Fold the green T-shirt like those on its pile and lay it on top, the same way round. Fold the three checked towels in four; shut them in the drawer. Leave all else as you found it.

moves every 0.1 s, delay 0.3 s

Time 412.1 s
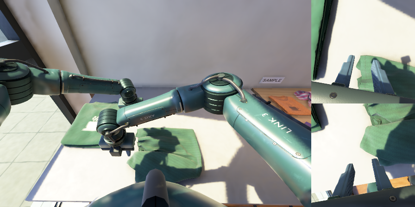C542 R464620308500600507600500497033e537545309 L470621361501597524600499498033e414535309 E500541

hold
hold
R502505502502500500500 L503505498
R505511504503500500500 L506512496
R508518505505500500500 L509520493
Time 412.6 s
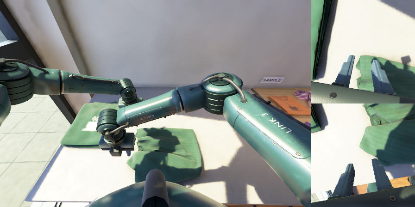C542 R464620308500600507600500497033e537545309 L470621361501597524600499498033e414535309 E500541

R509523507507500500500 L510524492
R507526506508500500500 L510525493
R506526505508500500500 L507525495500500501500
R503526503506500500500 L504525497
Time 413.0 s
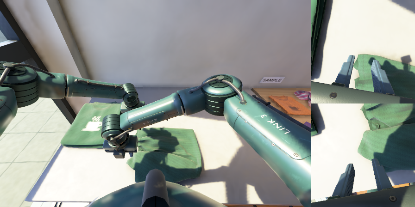C542 R467627311500599514600500497033e538547309 L474628358501597524600499498033e417539310 E500541

R502526502505500500500 L502524499
R501525501 L501521499e507509501
R500522500 L500518499
R500516500 L500513500
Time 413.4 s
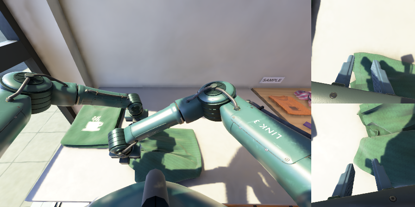C542 R469638312501597523600500497033e536552308 L476638357500597524600500498033e420546311 E500541

R500511500 L500510500
R500506500
hold
hold
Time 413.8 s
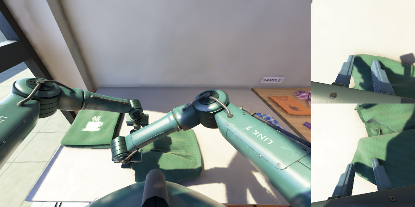C542 R469645312501597524600500497033e535556307 L476644357500597524600500498033e422548311 E500541

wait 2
L500502501
L500504501
L500505500
L500504499
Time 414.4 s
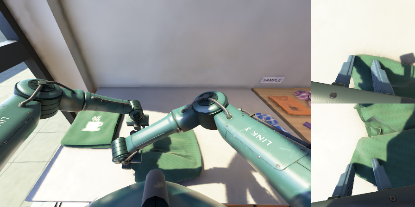C542 R469646312501597524600500497033e535557307 L476645357500597524600500498033e423549311 E500541

L500504499501500500500
L500505500
L500505500
L500504501
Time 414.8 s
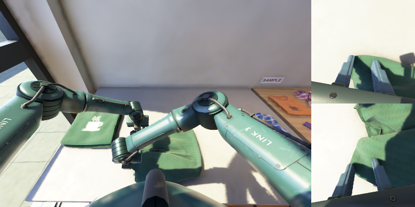C542 R469646312501597524600500497033e535557307 L476647357500597524600500498033e423551311 E500541

L500504501
L500505500
L499505500
L500500500
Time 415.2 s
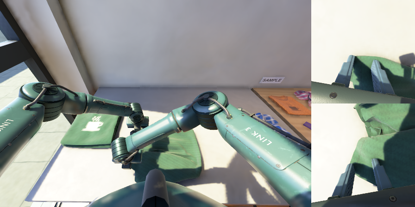C542 R469646312501597524600500497033e535557307 L476649357501597525600500498033e424552311 E500541

hold
hold
hold
hold
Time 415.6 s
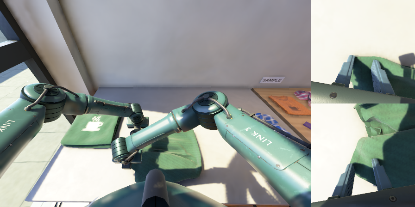C542 R469646312501597524600500497033e535557307 L476649357501597525600500498033e424552311 E500541

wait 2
R500501500
R500503500
R500505500
R500505500
R500505500
R500504500
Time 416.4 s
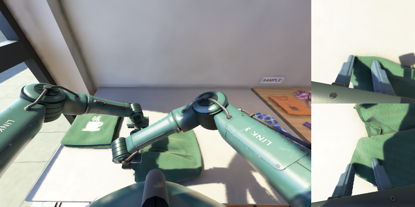C542 R469647312501597524600500497033e535558307 L476649357501597525600500498033e424552311 E500541

R500504500
R501505500
R501506500
R500499500
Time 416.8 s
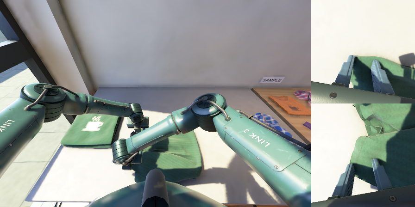C542 R469649312500597524600500497033e534559306 L476649357501597525600500498033e424552311 E500541

R500499500
hold
hold
hold
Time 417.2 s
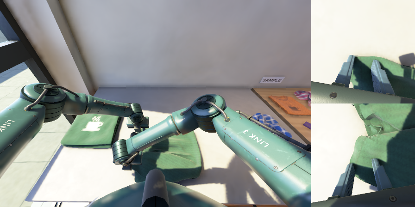C542 R469649312501597524600500497033e534559306 L476649357501597525600500498033e424552311 E500541

hold
R500501500500500500493 L500500500500500500494
hold
hold
hold
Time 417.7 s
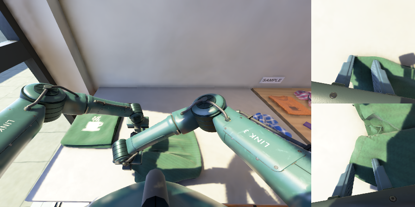C542 R469649312501597524600500497033e534559306 L476649357501597525600500498033e424552311 E500541

R500500500500500500495 L500501500500500500494
hold
hold
L500500500
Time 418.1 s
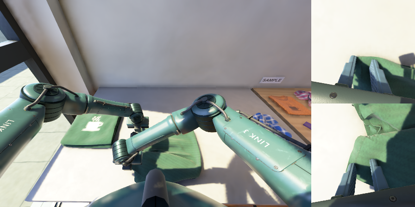C542 R469649312501597524600500497027e534559306 L476649357501597525600500498027e424552311 E500541

R499501500500500500494 L500500500500500500495
hold
hold
hold
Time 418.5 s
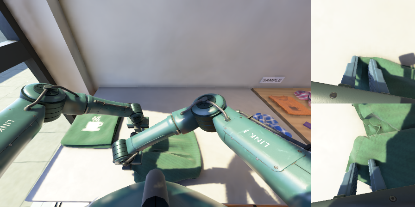C542 R469649312501597524600500497016e534559306 L476649357501597525600500498016e424552311 E500541

R500500500500500501494 L500500501500500500494
hold
R500500501 L500500500
hold
R500500500500500500497 L500500500500500500497
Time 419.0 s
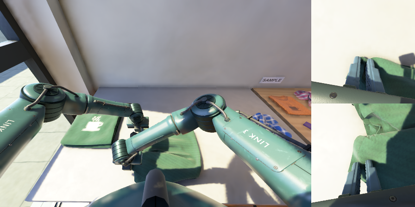C542 R469649312501597524600500497010e534559306 L476649357501597525600500498010e424552311 E500541

hold
R500501500500500500504
hold
R500500500500500500495 L500501500500500500495
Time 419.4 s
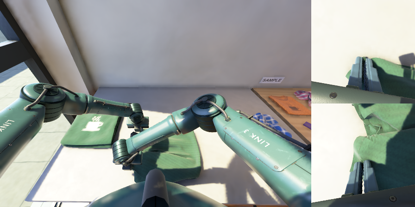C542 R469649312500597524600500497004e535559306 L476649357501597525600500498005e424552311 E500541

hold
hold
hold
hold
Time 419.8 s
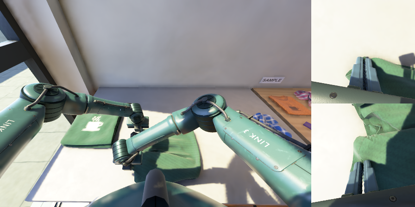C542 R469649312500597524600500497003e535559306 L476649357501597525600500498003e424552311 E500541

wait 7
R501496500 L501495500
R503490499 L502489500
R505483498 L505483501
R507480497499500500500 L508480501499500500500
R509479496498499500500 L510479501
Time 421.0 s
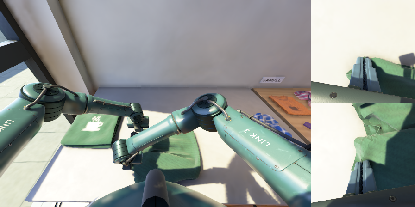C542 R469648312500597524600500497003e535559306 L476648357501597525600500498003e424552311 E500541

R512480495497499500500 L511480502
R514481493497500500500 L513481502
R515483493497500499500 L514483501
R515485493 L515485501
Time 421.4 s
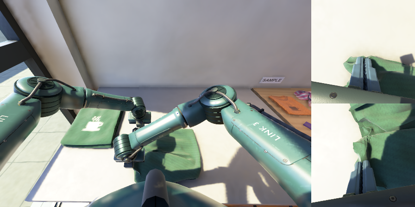C542 R473638310500598522600500498003e541552309 L480638358501597524600500498003e424547311 E500541

R514488493498500500500 L513488501
R511491494498500500500 L510491501e509493502
R509494496 L507494501
R505497497499500500500 L503497500
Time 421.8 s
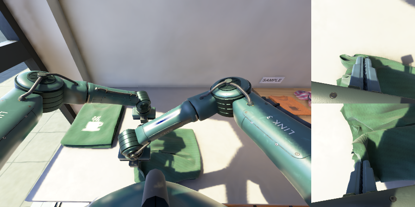C542 R479632307500598519600500498003e547548310 L486632358500597524600500498003e427544312 E500541

L501499500
hold
hold
hold
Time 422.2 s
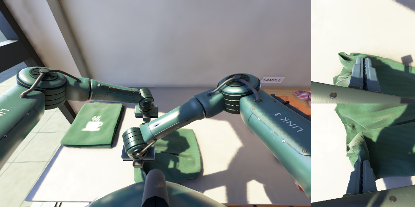C542 R482630306500598517600500498003e550547311 L488630358500597524600500498003e429542312 E500541

hold
R503497497499500500500 L503497500
R508492493498500501500 L507493501500500501500
R514487490497500502500e517489501 L512487503500500502500
R518484488496500502500 L515484503500501502500
R519483487496500502500 L516483503500501502500
R519483488496500502500 L516483503500500502500
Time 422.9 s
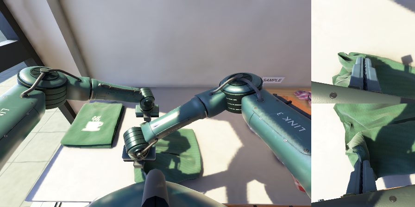C542 R484628304499599516600501498003e554544311 L490628358500597524600501498003e432541313 E500541

R519482488495500502500 L517482503500500502500
R520482489495500502500 L517482504500500502500
R520482490496500502500 L517482504501500502500
R520482491497500502500 L517482503501500502500
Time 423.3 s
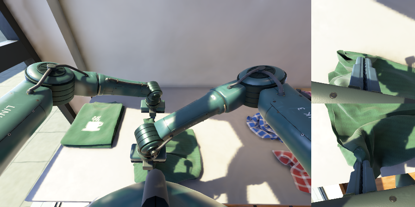C542 R492621299496599510600504498002e565540310 L496621360497597524600504497003e438539313 E500541

R521482492497500502500 L517482503502500502500
R520483493497500502500 L517483503502500503500
R519484494497500502500 L516484503
R517486494e522490491 L514485503501501502500e516493497
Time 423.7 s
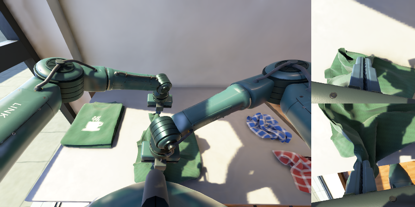C542 R499614295493600505600507498002e573537308 L503614361494597525600507497003e444537313 E500541

R513489496498500501500e516491492 L511489503e513493497
R508493497 L507493501501500501500
R504497499 L504496501
hold
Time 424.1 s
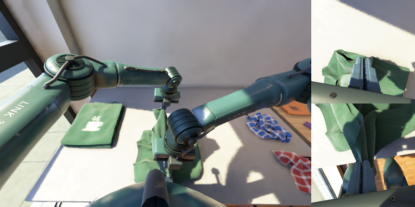C542 R508607292490600502599510497002e586532303 L510607362491596527599510497003e452534311 E500541

L500500500
hold
hold
hold
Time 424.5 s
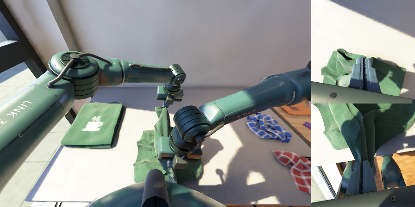C542 R509606291490600500599510497002e587532302 L512606362491596528599511497003e454533311 E500541

hold
B500499500
B500496500
B499491500
B499487500
R501500500500500501500 B499484500
B498481499
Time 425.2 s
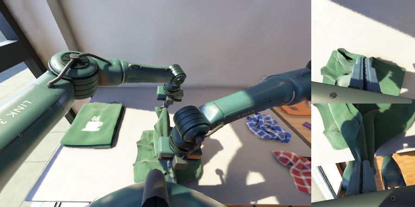C542 R510606291490600500599510497002e587532302 L512606362491596528599510497003e453533311 E500541

B498477499
B498474500
B498471500
B497468500
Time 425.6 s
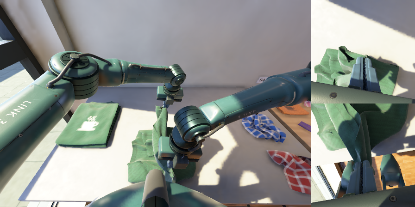C542 R510606291489599500599511497002e588532302 L512606362491596528599510497003e454533311 E500541

B497466499
B497465499
B497463499
B497461500
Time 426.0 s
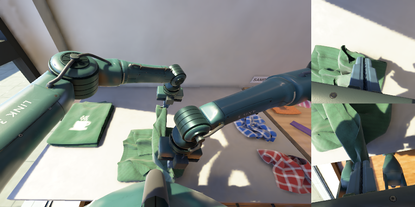C542 R509606291489599500599511497002e588532302 L511606362491596528599510497003e453533311 E500541

B497460500
B496460499
B496460499
B497461499
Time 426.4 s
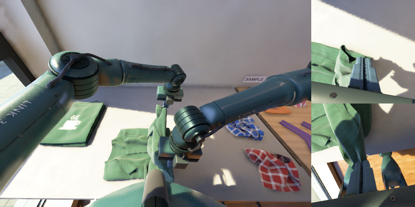C542 R509606291489599500599511497002e586532302 L511606362491596528599511497003e451533311 E500541

B497461500
B497461499
B497463499
B497465499
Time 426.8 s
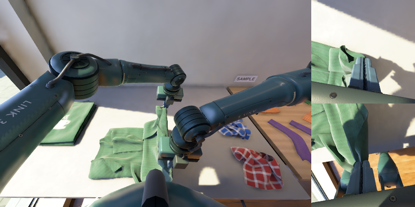C542 R509606291489599500599511497002e586532302 L511606362491596528599511497003e451533311 E500541

B497467500
B497470500
B498473500
B498476499
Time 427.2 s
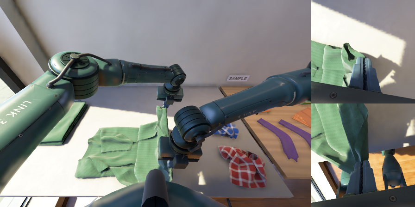C542 R509606291489599500599511497002e586532302 L511606362491596528599511497003e452533311 E500541

B498478499
B499482500
B499485500
B499489500
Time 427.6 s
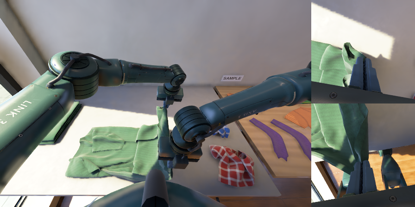C542 R509606291489599500599511497002e587532302 L511606362491596528599511497003e452533311 E500541

B499493500
hold
hold
hold
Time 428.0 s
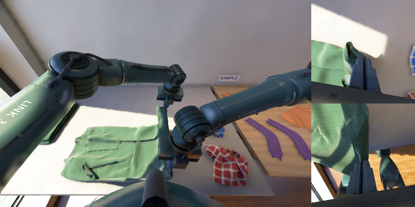C542 R509606291489599500599511497002e587532302 L511606362491596528599511497003e453533311 E500541

hold
hold
hold
hold
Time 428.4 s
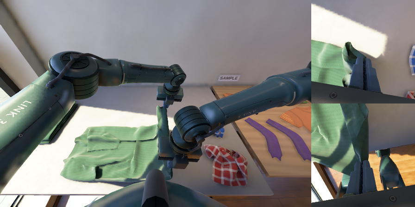C542 R509606291489599500599511497002e588532302 L511606362491596528599510497003e453533311 E500541

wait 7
R503505499 L503505501501500499500
R507512498500500501500 L506512502502500498500
R511519497 L510520503504500496500
R514523496500499502500 L512524504505500495500
R513523496 L512524504505500495500
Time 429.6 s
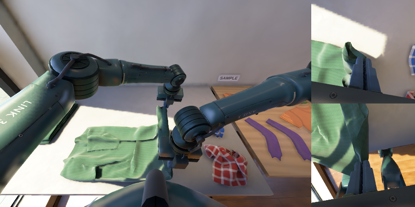C542 R510606291489599500599511497002e588532302 L512606363491595529599510497003e454534311 E500541

R512521496 L511520504505499496500
R509516497500500501500 L508515503504499497500
R507511498 L505511501502500498500
L503506501
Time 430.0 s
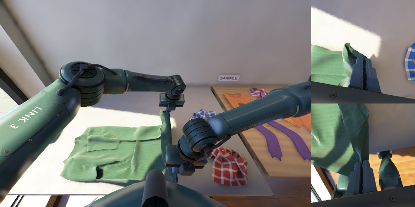C542 R515616290487599500599513498002e594540299 L517617364498594535600503498003e456541311 E500541

R501502500
R500500500 L500500500
L500500500500500499500
hold
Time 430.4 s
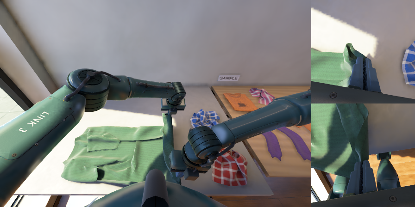C542 R518620289486599500599514498002e597542297 L519621365500593537600501499003e457543311 E500541

hold
hold
hold
hold
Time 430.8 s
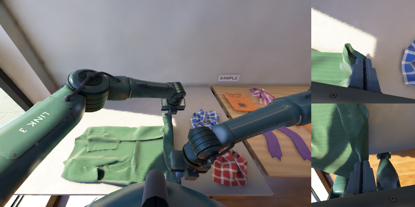C542 R518620289486599500599514498002e597542297 L519621365501593537600500499003e457543311 E500541

hold
B500497500
B500490500
B500482500
B500475500
B500470500
B500468501
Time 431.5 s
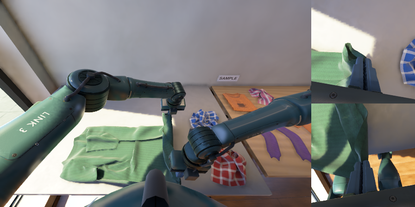C542 R518620289487599500599513498002e597542297 L519621365501593537600499499003e457543311 E500541

B500468501
B500471500
L499499500 B500475500
B500482500
